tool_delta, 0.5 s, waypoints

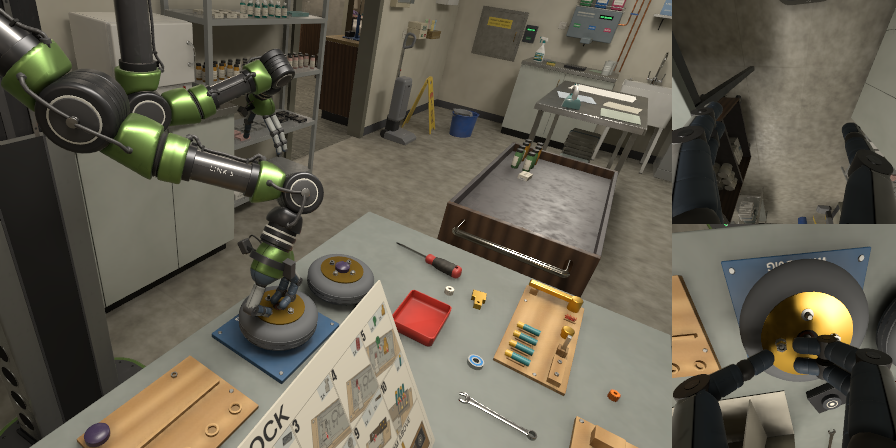R -52 567 624, 5 100 2, 55 -4 83, 18, tips 0 -18 129, 12 17 131, -12 16 130. L -161 455 1223, 9 99 10, -79 1 61, 126, tips 0 75 145, 12 -74 147, -12 -74 147. Base. Camera 648, 6 50 86, 99 -12 0

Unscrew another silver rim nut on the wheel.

R502492499496498645501t500500500i500500500m500499500 L500500500 B500500500
